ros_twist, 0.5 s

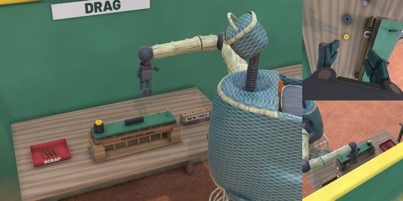R 636 -442 1020, 0 0 -100, -50 87 0, 80. Camera 27 1431 2116, 25 -82 -51, -96 -29 0

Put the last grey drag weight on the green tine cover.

twist: {linear: {x: -0.088, y: -0.167, z: -0.094}, angular: {x: 0.02, y: -0.01, z: 1.63}}
gripper: {position: 0.080}
